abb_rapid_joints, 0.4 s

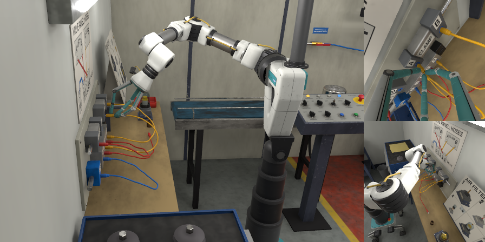R joints 111 30 -102 98 -108 64 63, 662 4 1107, 62 14 -77, -76 -16 -63, 9, tips 0 -18 199, 6 5 198, -6 4 198. Torso joints 388. Base. Camera 427 1265 1656, -2 -91 -41, -100 0 4
MoveAbsJ [110.7,29.6,-102.0,98.0,-107.9,64.0,63.0], vmax, fine, tool0;
g_MoveTo 9.4;
Set_thumb [0.0,-17.8,199.0];
Set_index [6.3,5.1,197.9];
Set_middle [-6.5,3.5,197.6];
Set_torso [387.8];
Set_base [0.0,0.0,0.0];

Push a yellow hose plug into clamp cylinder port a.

MoveAbsJ [110.2,29.3,-101.9,96.0,-107.9,63.3,61.6], vmax, fine, tool0;
g_MoveTo 0.0;
Set_thumb [0.0,-18.0,199.1];
Set_index [-2.5,-1.1,194.3];
Set_middle [2.7,-1.5,193.7];
Set_base [0.0,-0.1,0.0];
